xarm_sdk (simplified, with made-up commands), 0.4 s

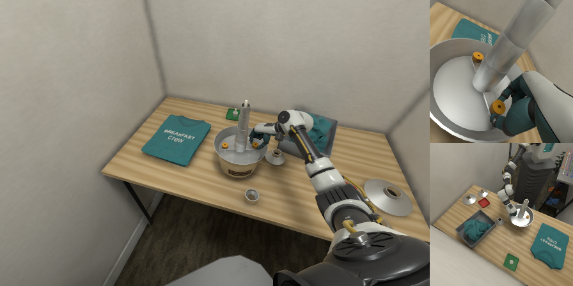R 526 -429 145, 7 16 -98, 90 42 14, 11, tips 16 28 124, 15 65 125, 7 44 63, -10 42 56, -21 41 51. Base. Head -23 46. Camera 66 -37 750, 64 -27 -72, -39 -92 0
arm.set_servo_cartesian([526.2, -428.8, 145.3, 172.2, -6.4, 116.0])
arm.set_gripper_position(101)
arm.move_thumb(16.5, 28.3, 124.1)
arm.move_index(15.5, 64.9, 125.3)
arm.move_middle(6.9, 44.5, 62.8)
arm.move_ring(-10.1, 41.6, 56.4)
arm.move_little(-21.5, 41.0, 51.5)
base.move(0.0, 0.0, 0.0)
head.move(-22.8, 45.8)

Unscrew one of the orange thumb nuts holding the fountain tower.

arm.set_servo_cartesian([526.8, -428.4, 145.6, 172.0, -7.1, 114.3])
arm.set_gripper_position(148)
arm.move_thumb(16.7, 23.1, 124.3)
arm.move_index(15.2, 69.4, 125.5)
arm.move_middle(6.9, 43.5, 62.8)
arm.move_ring(-10.1, 40.6, 56.4)
arm.move_little(-21.0, 41.0, 51.4)
base.move(0.0, -0.1, 0.0)
